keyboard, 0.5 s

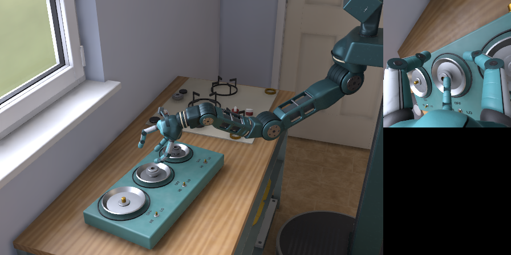R -150 879 1379, -60 80 -4, 80 60 5, 73, tips 0 -45 153, 39 22 153, -38 22 153. Base. Camera 1004, 0 49 87, 100 1 0

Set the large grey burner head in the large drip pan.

> d9 r9 w89 e7 j4 x1
